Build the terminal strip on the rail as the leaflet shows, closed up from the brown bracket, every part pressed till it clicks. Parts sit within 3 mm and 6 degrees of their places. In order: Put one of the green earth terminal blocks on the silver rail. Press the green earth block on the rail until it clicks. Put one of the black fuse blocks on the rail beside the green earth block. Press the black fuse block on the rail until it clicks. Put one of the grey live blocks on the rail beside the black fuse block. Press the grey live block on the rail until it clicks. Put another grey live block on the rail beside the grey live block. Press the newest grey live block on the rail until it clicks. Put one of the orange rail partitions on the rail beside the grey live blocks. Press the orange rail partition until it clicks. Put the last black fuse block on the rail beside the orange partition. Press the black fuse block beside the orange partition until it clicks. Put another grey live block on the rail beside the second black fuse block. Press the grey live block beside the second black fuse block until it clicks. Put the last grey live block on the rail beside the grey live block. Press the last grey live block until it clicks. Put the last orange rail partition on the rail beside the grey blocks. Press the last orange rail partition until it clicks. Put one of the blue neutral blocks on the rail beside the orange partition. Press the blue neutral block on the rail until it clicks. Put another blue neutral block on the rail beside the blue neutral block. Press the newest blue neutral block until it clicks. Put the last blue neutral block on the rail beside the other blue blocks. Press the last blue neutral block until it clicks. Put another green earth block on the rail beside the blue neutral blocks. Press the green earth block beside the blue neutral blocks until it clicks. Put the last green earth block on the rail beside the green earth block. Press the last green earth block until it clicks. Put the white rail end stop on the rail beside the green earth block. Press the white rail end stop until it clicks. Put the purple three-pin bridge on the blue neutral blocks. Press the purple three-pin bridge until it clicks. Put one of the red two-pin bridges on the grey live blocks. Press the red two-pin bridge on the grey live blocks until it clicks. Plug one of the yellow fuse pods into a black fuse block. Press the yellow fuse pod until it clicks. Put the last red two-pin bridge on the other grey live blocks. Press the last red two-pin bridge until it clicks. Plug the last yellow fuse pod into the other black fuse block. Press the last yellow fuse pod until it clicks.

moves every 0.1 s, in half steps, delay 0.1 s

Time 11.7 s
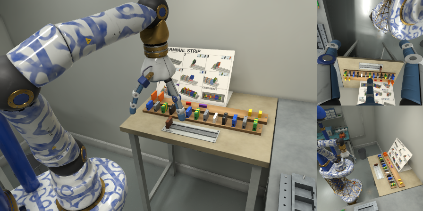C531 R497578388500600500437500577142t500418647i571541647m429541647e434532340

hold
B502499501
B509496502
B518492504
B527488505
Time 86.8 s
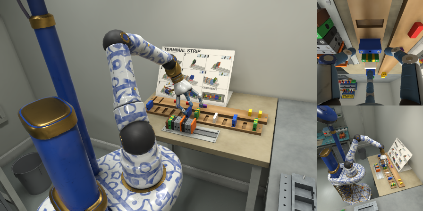C531 R530647493540590481579477557070t500457647i537522647m463521647e460550452

R499506498t500512500i489494500m511494500
Rt500512500i489494500m511494500
R500500500t500499500i500499500m511494500
R500498500t500503499i496495498m502499499
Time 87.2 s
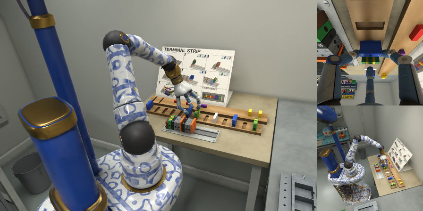C531 R530647493540590481579477557051t500465648i531521648m475514647e460550452

R500482500t500507497i490490495m504497497
R502460499t500513496i484489494m508495495
R501434496t500514496i485489495
R501414489i488487495
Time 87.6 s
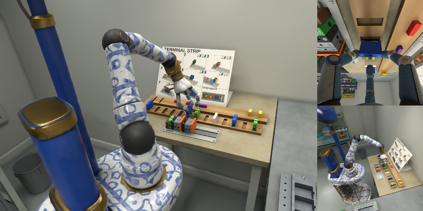C531 R530639493539590481579477557044t500466646i527522646m482510643e460546448

R504406472i490485495m502499499
R508414456500500500500t500512497i491484496
R513430436e505454432
R516448418e508456425
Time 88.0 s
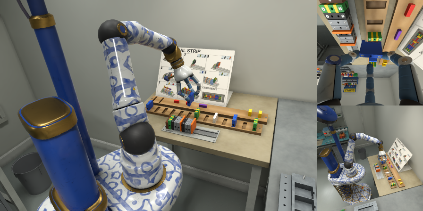C531 R531623486539590482579477557042t500466647i527522646m484509642e461539438

R518474410i491483495
R519500407498500501500
R515538423
R511570443
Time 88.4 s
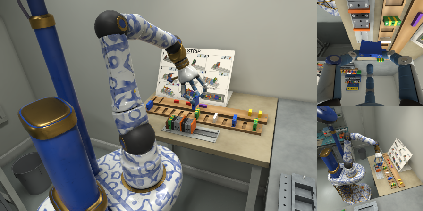C531 R535620467539590482579477557042t500465647i528521647m484509642e465530422

R507586467
R505586482
R502570491
R499550496501500502500t500512496i491483495
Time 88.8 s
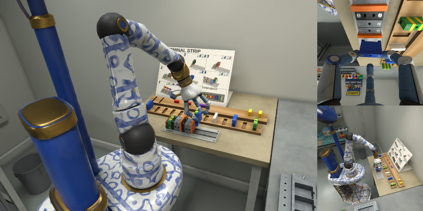C531 R537638461539590481579478557043t500465647i529521647m484509642e464532427

R500524500
R500508500
hold
hold
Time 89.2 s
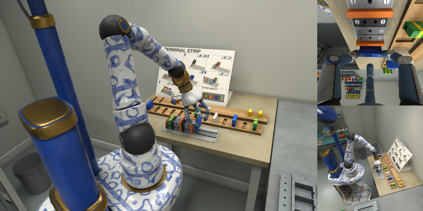C531 R537642461539590481579478557043t500465647i530520647m484509642e465534432

R493506504498498501500
R488514508496496501500
R490516507
R495514504498498501500
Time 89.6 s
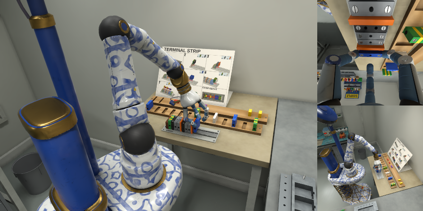C531 R535644462539590480578479559043t500465647i530520647m484509642e464535433

R496512501
R498510501
R500506500
hold
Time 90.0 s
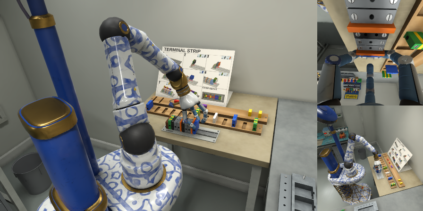C531 R534647462539590480578480560043t500465647i530520647m484509642e463537436

R500500500
Ri491483495
Rt500510497i491491497
Rt500503499i498496499
R500498500t500499500i501500500
